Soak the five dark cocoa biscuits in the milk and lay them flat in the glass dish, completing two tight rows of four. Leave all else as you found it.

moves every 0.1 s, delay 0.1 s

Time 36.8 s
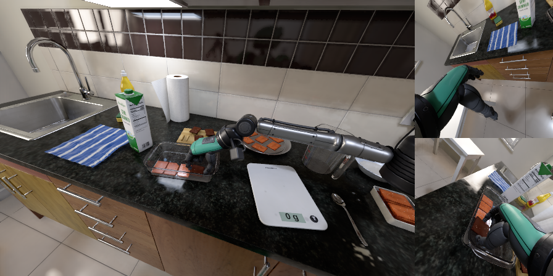C533 R499593336490599503402490517023t515521624i515574625m507544566r490541559l478540554e602544294 L378541256501600500532499405096t515512623i521394624m504394625r487393622l472396602e384549171 E481525

R500500500
R500499500t500503500i500495500
R500498500t500501500i500498500
Rt500499500i500501500
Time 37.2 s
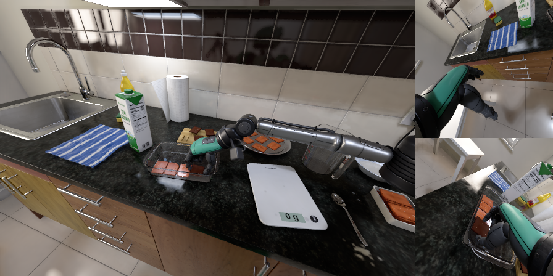C533 R499593335490599503402490517024t515521624i515574625m507544566r490541559l478540554e602544294 L378541256501600499532499405096t515512623i521394624m504394625r487393622l472396602e384549171 E481525

R500499500t500499500i500502500
Rt500498500i500502500
Ri500502500
Rt500498500
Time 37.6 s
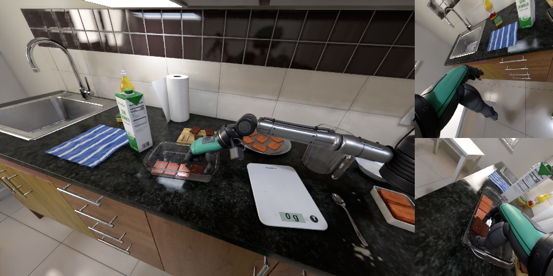C533 R499593336490599503402490517026t515519624i515576625m507544566r490541559l478540554e602544294 L378541256501600499532499405096t515512623i521394624m504394625r487393622l472396602e384549171 E481525

Rt500498500m500500504r500500502l500499502
Rt500498500m500500506r500500503l501498503
Rm500500506r500500504l501498503
Rl501499502
